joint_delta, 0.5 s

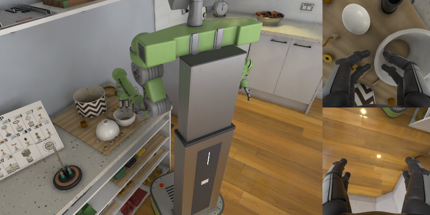R joints 66 -15 49 76 55 -141 -57, 233 -543 805, 0 0 -100, 71 71 0, 126, tips 18 -74 147, 18 74 147, -18 74 147, -18 -74 147. L joints 8 -24 62 72 124 143 96, 438 245 828, -1 0 -100, -94 34 1, 26, tips 18 21 147, 18 -21 147, -18 -21 147, -18 21 147. Torso joints 687. Base. Camera -746 500 1734, 73 -32 -61, -42 -91 -3

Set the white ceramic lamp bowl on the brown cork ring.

Ri500500500m500500500r500500500 L500501498502502497502488t500493500i500506500m500507500r500494500 B500500500
